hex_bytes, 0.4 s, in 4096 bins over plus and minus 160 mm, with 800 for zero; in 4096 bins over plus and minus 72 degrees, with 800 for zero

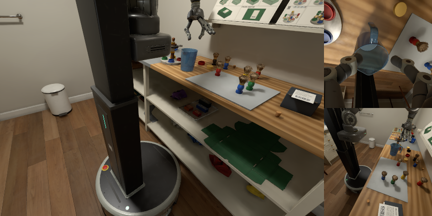R 242 147 1171, 10 97 -21, 81 -20 -56, 57, tips 0 -43 176, 30 124 158, 0 37 178, -30 121 160. Base. Camera 1226, 2 55 84, 100 -3 0

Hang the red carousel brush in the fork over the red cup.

77AB579397977A459FA5080084E7FD8008147F78008518088007D881C800800800
